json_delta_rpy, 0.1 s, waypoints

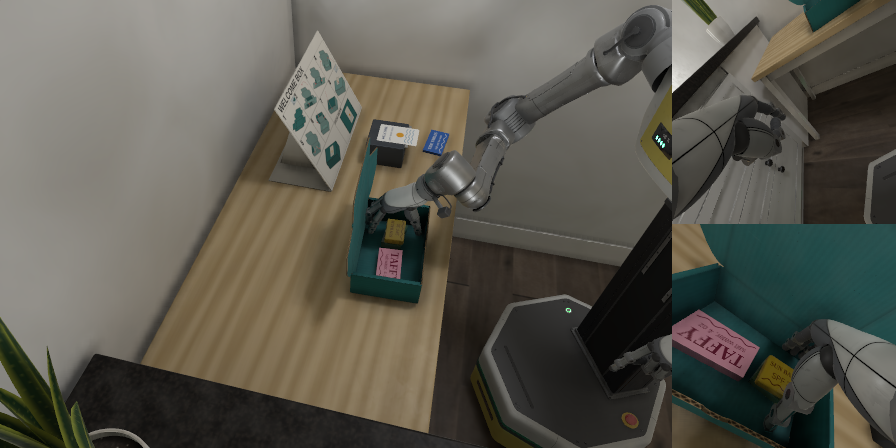R 595 -203 822, -1 0 -100, 93 -37 0, 103, tips 9 -8 133, 25 110 136, 7 111 135, -11 111 132. L 169 247 801, 9 1 -100, -100 0 -9, 0, tips 27 -85 102, 31 -119 131, 5 -44 69, -11 -40 63. Base. Camera 895 598 1806, -12 -65 -75, -98 18 0

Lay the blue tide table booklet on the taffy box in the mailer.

{"right": {"position": {"x": -10.4, "y": -15.5, "z": 62.3}, "grip": 1.00, "thumb": {"thumb_x": -0.1, "thumb_y": -0.2, "thumb_z": 0.3}, "index": {"index_x": -0.1, "index_y": 0.4, "index_z": 0.0}, "middle": {"middle_x": -0.1, "middle_y": 0.5, "middle_z": -0.2}, "ring": {"ring_x": 0.1, "ring_y": 0.3, "ring_z": -0.1}}, "left": {"position": {"x": 0.2, "y": -0.2, "z": 0.0}, "rotation": {"roll": -0.5, "pitch": -0.2, "yaw": -0.1}, "thumb": {"thumb_x": 0.4, "thumb_y": -0.8, "thumb_z": -0.5}, "index": {"index_x": 0.2, "index_y": 0.8, "index_z": 0.0}, "middle": {"middle_x": 0.2, "middle_y": 0.5, "middle_z": 0.4}, "ring": {"ring_x": -0.2, "ring_y": 0.1, "ring_z": -0.1}}, "base": {"forward": 0.0, "left": 0.4, "turn_left": 0.0}}
